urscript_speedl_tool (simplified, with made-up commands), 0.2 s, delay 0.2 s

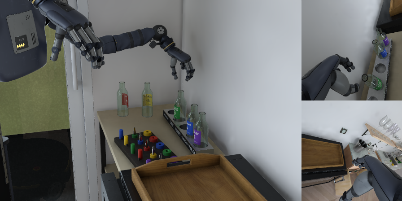R -168 254 913, 0 100 0, 93 0 -36, 96, tips 15 -12 123, 21 106 124, 4 106 125, -13 107 122, -28 104 102. L 139 581 1780, 9 100 0, -88 8 47, 43, tips 15 -18 125, 24 -76 126, 6 -75 126, -10 -40 66, -21 -39 60. Base. Camera 819, 0 36 93, 100 0 0

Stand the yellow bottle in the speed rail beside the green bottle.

right: speedl(in_tool([0.000, 0.000, 0.000, 0.00, 0.00, 0.00]), a=5)
right: rq_move(0)
right: set_thumb([0.000, 0.000, 0.000])
right: set_index([0.000, 0.000, 0.000])
right: set_middle([0.000, 0.000, 0.000])
right: set_ring([0.000, 0.000, 0.000])
right: set_little([0.000, 0.000, 0.000])
left: speedl(in_tool([-0.088, 0.193, 0.008, -0.05, -0.04, -0.74]), a=5)
left: rq_move(140)
left: set_thumb([0.000, 0.000, 0.000])
left: set_index([0.000, 0.000, 0.000])
left: set_middle([0.000, 0.000, 0.000])
left: set_ring([0.000, 0.000, 0.000])
left: set_little([0.000, 0.000, 0.000])
set_base([0.000, 0.000, 0.00])
